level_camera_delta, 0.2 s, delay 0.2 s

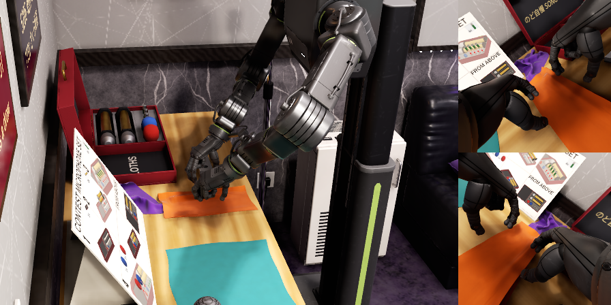R -41 858 1454, 5 98 -21, -91 -4 -41, 43, tips 13 11 105, 20 67 105, 6 67 106, -8 34 55, -18 33 50. L -20 857 1360, -3 98 21, 100 3 0, 43, tips 12 -12 104, 20 -67 106, 5 -67 105, -8 -34 55, -18 -33 50. Base. Camera 911, 1 47 88, 100 -3 0

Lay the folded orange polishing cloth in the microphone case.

R498510498498500500501t500500500i500500500m500500500r500500500l501500500 L500511504502500500501t500499500i500501500m500500500r500501499l501500499 B500500500
